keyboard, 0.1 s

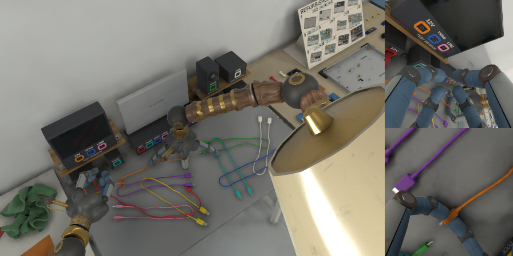R -93 1183 734, 0 100 0, -14 0 99, 6, tips 0 -13 161, 138 0 164, 0 13 161, -139 0 163. L -369 985 550, 4 25 97, -31 -92 25, 25, tips 0 22 179, 22 0 179, 0 -22 179, -22 0 179. Base. Camera 1184, -4 80 60, 100 5 0

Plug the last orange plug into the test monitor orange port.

R> r4 x6
